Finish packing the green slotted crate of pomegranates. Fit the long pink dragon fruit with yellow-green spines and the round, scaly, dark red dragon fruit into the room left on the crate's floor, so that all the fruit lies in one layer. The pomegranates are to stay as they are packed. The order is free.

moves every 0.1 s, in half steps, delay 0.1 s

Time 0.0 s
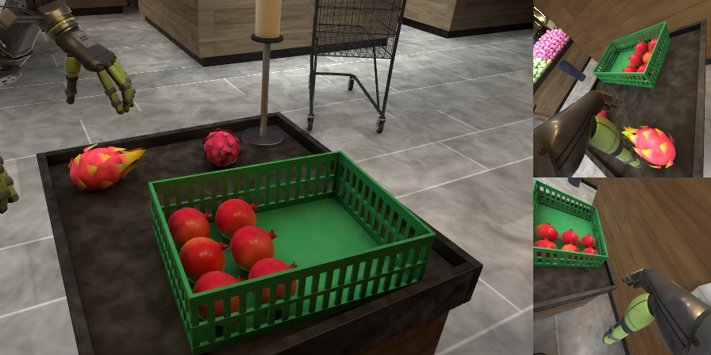C532 R418574357500600499596500471096t515488623i521606624m504606625r487607622l472604602e364533294 L418591463499600500404500528096t515512623i521394624m504394625r487393622l472396602e347588506

R498498499 L498498499
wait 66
Lt500503499i500496498m500499499
Lt499510495i500489494m500492496r500496498l500498499
Lt499517490i500483490m500488493r500492495l499493495
Lt501520486i500478484m500480486r500483489l499487490
Lt502515488m500486489r500481486l499485487
Lt500509492i500490491l498485486
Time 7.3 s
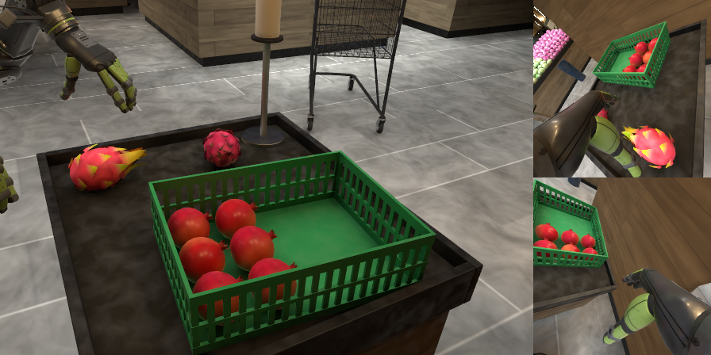C532 R418574357500600499596500471096t515488623i521606624m504606625r487607622l472604602e364533294 L418591463499600500404500528096t515531612i521377615m504378615r487381614l471387596e347588506

Lt498503496i500496495m500494495r500491493
hold
Lt500500499l499497496
Lr500500499
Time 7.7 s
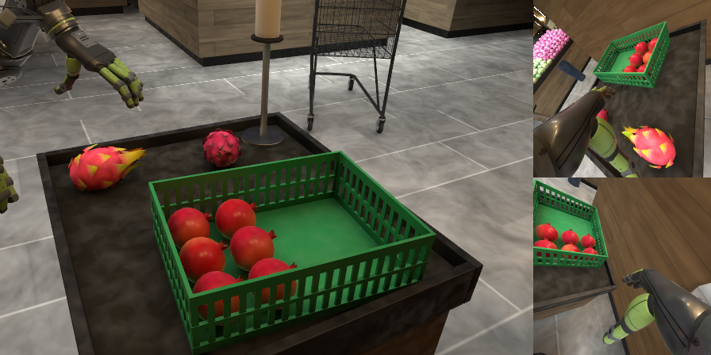C532 R418574357500600499596500471096t515488623i521606624m504606625r487607622l472604602e364533294 L418591463499600500404500528096t514536606i521371607m504370608r487369605l470377586e347588506

L501498498
L506500499498498499500
L512502500497494501500e507504497
L519506500496492502500e513506494
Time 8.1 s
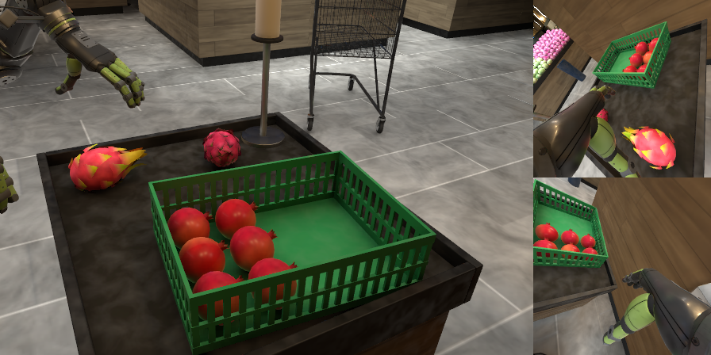C532 R418574357500600499596500471096t515488623i521606624m504606625r487607622l472604602e364533294 L419591463500600499404500527096t515536606i521370607m504369608r487369604l469376585e347588506

L528508501494490501500e517506492
L534510503494488501500e517506492
L538514503493486503500e520506491
L544516502493484503500e525504490
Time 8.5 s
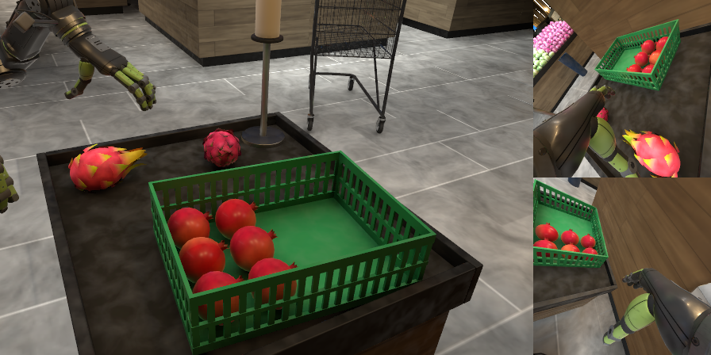C532 R418574357500600499596500471096t515488623i521606624m504606625r487607622l472604602e364533294 L426593464498600495402499519096t515536606i521370607m504369608r487369604l469376585e352588504

L548520503494482501500e526506489
L552522505494480501500e528506487
L555524507496478502500e530504486
R497498498 L557526508499478502500e533500486
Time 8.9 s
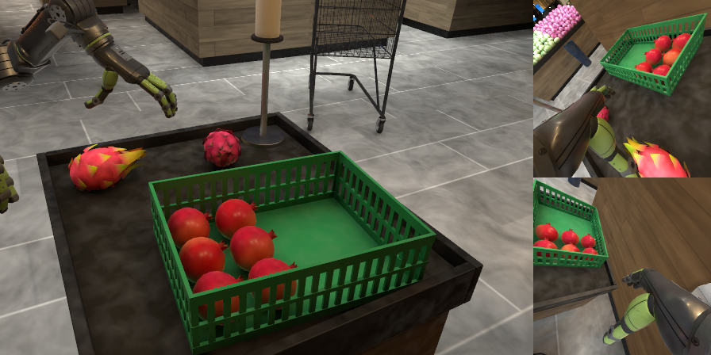C532 R418574357500600499596500471096t515488623i521606624m504606625r487607622l472604602e364533294 L437598465496599490400497505096t515536606i521370607m504369608r487369604l469376585e358589502

L558528509502478501500e533498486
L559526512503476499500e533496486
L558526516504476500500e533492486
L556524520506476499500e533488486
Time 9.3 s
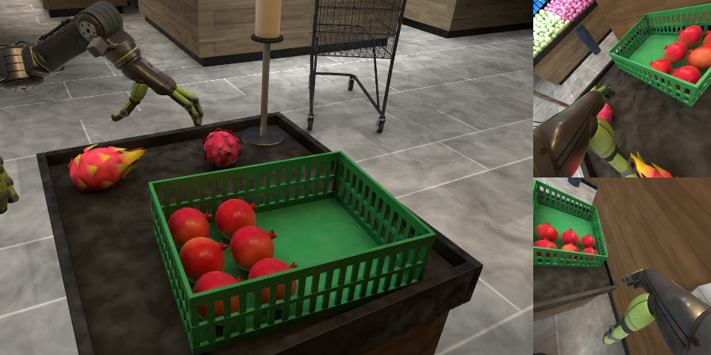C532 R418574357500600499596500471096t515488623i521606624m504606625r487607622l472604602e364533294 L450605468496599490401495488096t515536606i521370607m504369608r487369604l469376584e366587499

L556522524509476497500e530488486
L554520528512476496500e530484486
L550514533515478495500e529480488
L547508538516478494500l500499499e525478490
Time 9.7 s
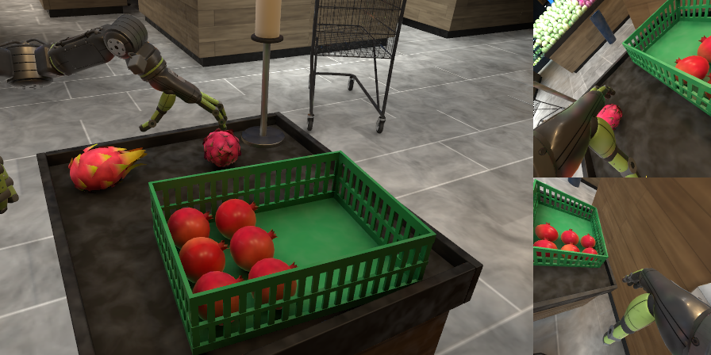C532 R418574357500600499596500471096t515488623i521606624m504606625r487607622l472604602e364533294 L462610474498600497405497470096t515536606i521370607m504369608r487369604l469376584e373584496

L542504542517478492500e523478491
L537498543517480492500e520478491
L531496544517482492500e519476493
L527492543515484491500e516480494
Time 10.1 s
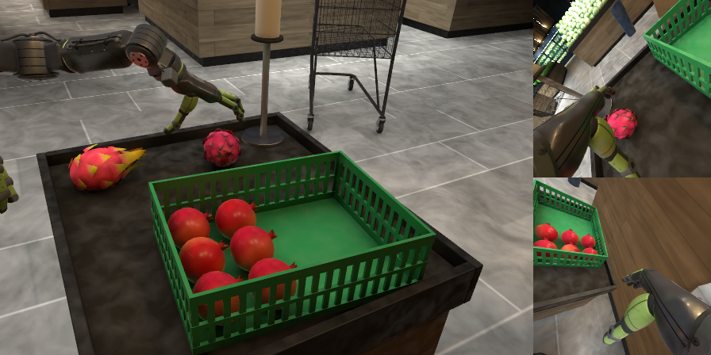C532 R418574357500600499596500471096t515488623i521606624m504606625r487607622l472604602e364533294 L471611484502600509411505456096t515536606i521370607m504369608r487369604l469375583e378579494

L522486543515486491500e513484494
L520486539514488493500e513482494
L515486536513488494500e510484495
L511484531510490495500e508488495
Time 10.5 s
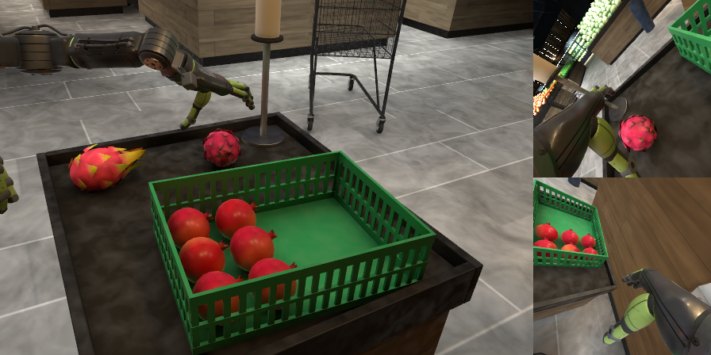C532 R418574357500600499596500471096t515488623i521606624m504606625r487607622l472604602e364533294 L477610494505598520416515447096t515536606i521370607m504369608r487369604l469375583e380575493

L508488522508494495500e507490497
L503490514507496497500e503490499
L499492509504496498500e500496500
hold
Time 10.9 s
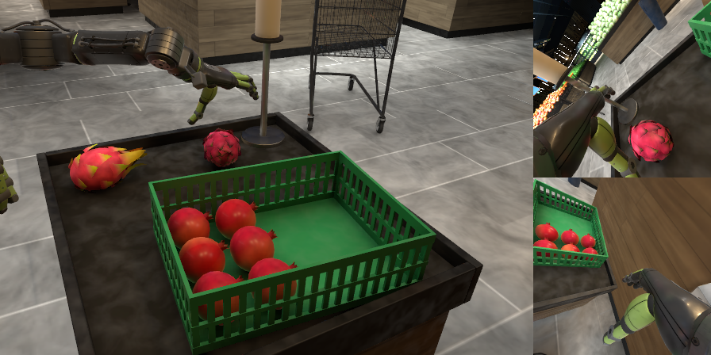C532 R418574357500600499596500471096t515488623i521606624m504606625r487607622l472604602e364533294 L478608499506596526419520445096t515536606i521370607m504369608r487369604l469375583e381573492

hold
hold
hold
hold
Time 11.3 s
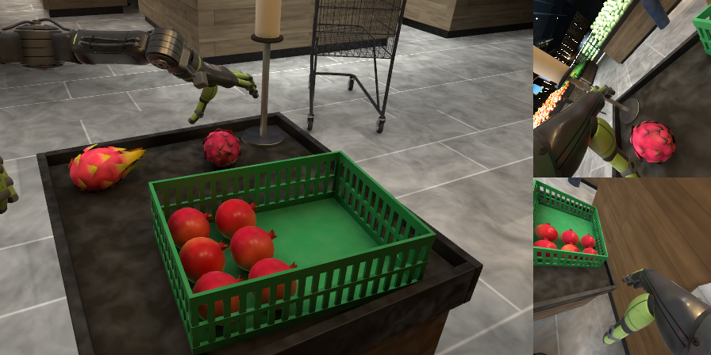C532 R418574357500600499596500471096t515488623i521606624m504606625r487607622l472604602e364533294 L478607499507596526420521444096t515536606i521370607m504369608r487369604l469375583e381573492

L497494498
hold
L497494498
hold
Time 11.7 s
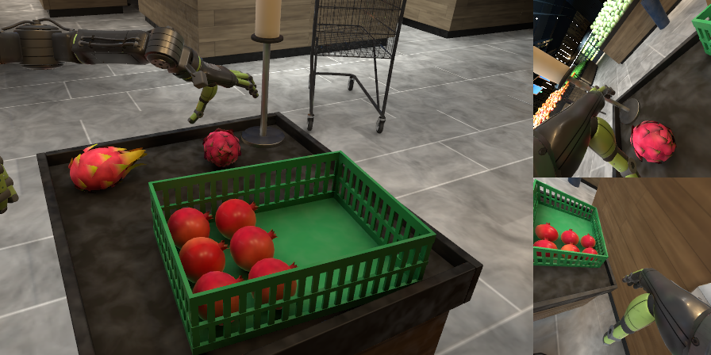C532 R418574357500600499596500471096t515488623i521606624m504606625r487607622l472604602e364533294 L478607499507596526420521444096t515536606i521370607m504369608r487369604l469375583e381573492

hold
hold
hold
hold
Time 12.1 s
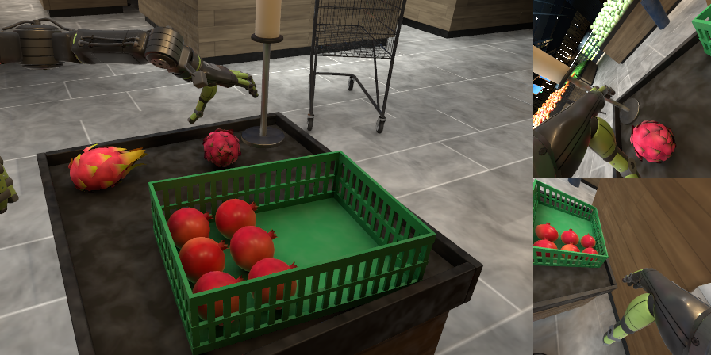C532 R418574357500600499596500471096t515488623i521606624m504606625r487607622l472604602e364533294 L478607499507596526420521444096t515536606i521370607m504369608r487369604l469375583e381573492

hold
hold
hold
hold
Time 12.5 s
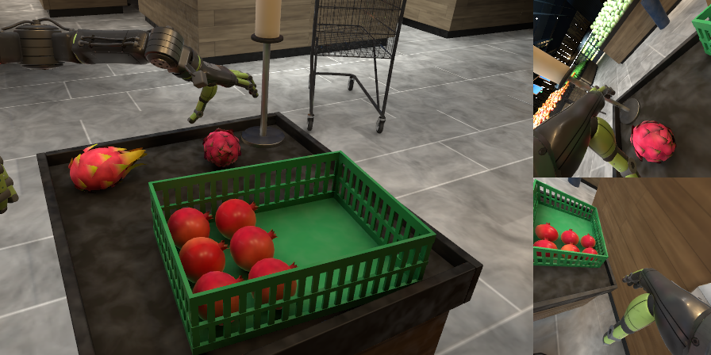C532 R418574357500600499596500471096t515488623i521606624m504606625r487607622l472604602e364533294 L478607499507596526420521444096t515536606i521370607m504369608r487369604l469375583e381573492

hold
hold
hold
hold
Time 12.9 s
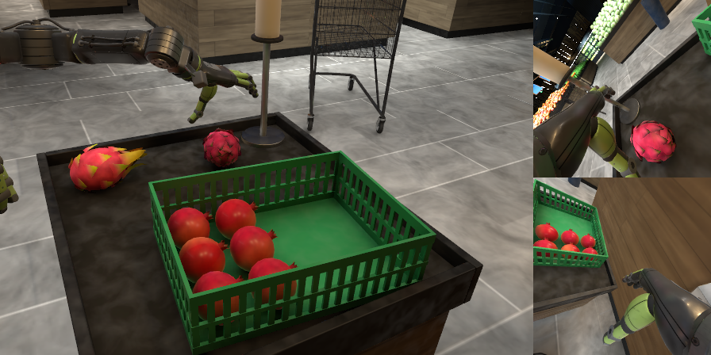C532 R418574357500600499596500471096t515488623i521606624m504606625r487607622l472604602e364533294 L478607499507596526420521444096t515536606i521370607m504369608r487369604l469375583e381573492

hold
hold
hold
hold
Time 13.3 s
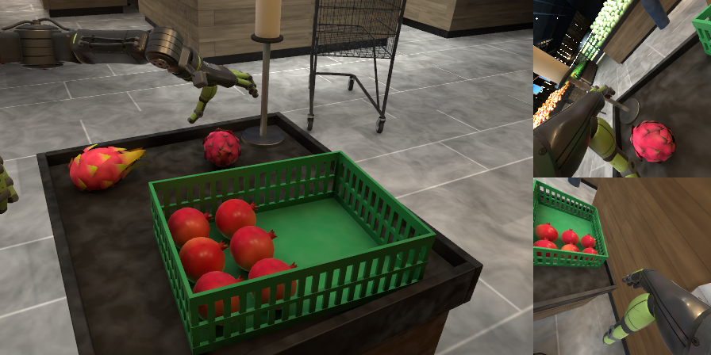C532 R418574357500600499596500471096t515488623i521606624m504606625r487607622l472604602e364533294 L478607499507596526420521444096t515536606i521370607m504369608r487369604l469375583e381573492

hold
hold
hold
hold
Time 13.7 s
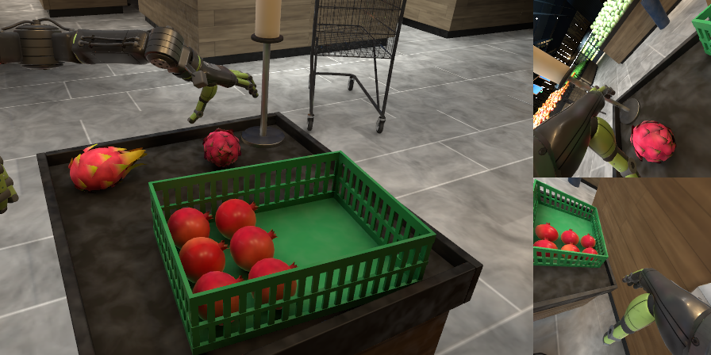C532 R418574357500600499596500471096t515488623i521606624m504606625r487607622l472604602e364533294 L478607499507596526420521444096t515536606i521370607m504369608r487369604l469375583e381573492

hold
hold
hold
hold
